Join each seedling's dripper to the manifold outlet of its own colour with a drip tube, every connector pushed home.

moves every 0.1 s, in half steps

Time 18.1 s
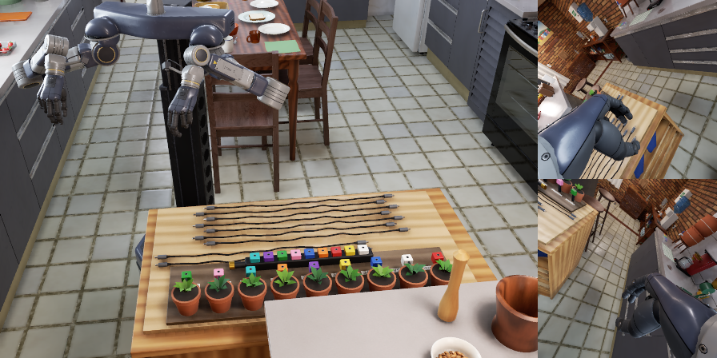C535 R322718664500600500491500400034t515523625i524573626m506572626r490540566l479539560e272708732 L426718638500600500541500591036t515480625i524429625m506428625r490460567l478461559e503707680

Rt500503499i500496499m500496499 L443504502500506500500t500496500i500505500m500505500
Rt501517495i499490498m500491497r500500498l500500498 L464502502t500496500i500503500m500503500
Rt500502500i500497500m500497500r499500500l500499500 L484500502t500492498i500504499m500504499r500500499
Rt501508498i500496499m500496499r500500499l500500499 L496500502499500502500t500497500i500501500m500501500
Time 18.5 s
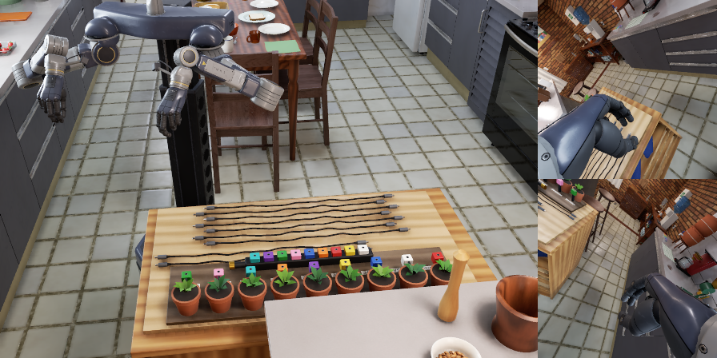C535 R322718664500600500491500400020t515531623i523566625m506566625r490540565l479539559e272708732 L419718638500600500542500591023t515472624i524434625m506434625r490460566l478461559e498705674

Rt499493502i501502501m500502501r500500501l500500501
hold
Ri500502501 Lt500501500
Rt500498500
L501498503
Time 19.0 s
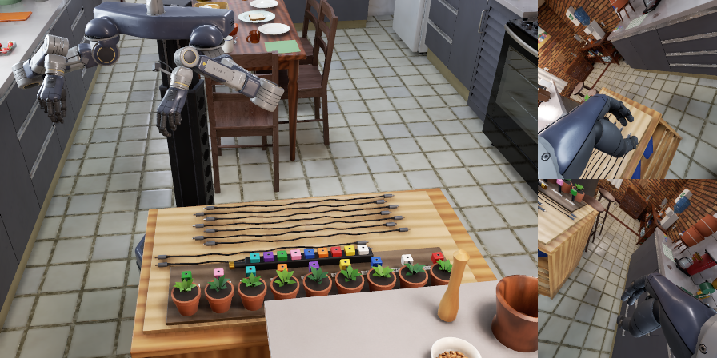C535 R322718664500600500491500400026t515526624i524567625m506567625r490540566l478539560e272708732 L419718638500600500542500591025t515474624i524433625m506433625r490460566l478461559e498705674

L502498504
hold
hold
hold
B501501501
